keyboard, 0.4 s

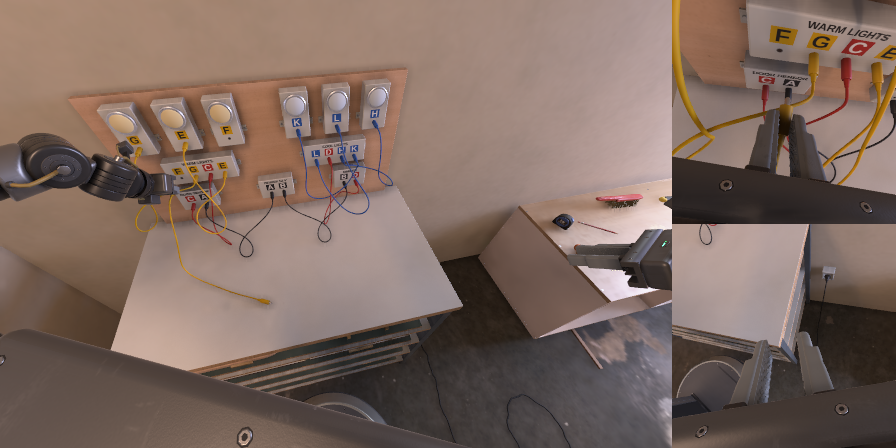R 473 413 267, -38 76 53, 81 -1 58, 25. L -460 482 525, -6 76 65, 99 -1 10, 12. Base. Head 12 50. Camera 746, 0 77 64, 100 0 0

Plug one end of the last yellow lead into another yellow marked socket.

L> a8 f28 w37 q5 x11
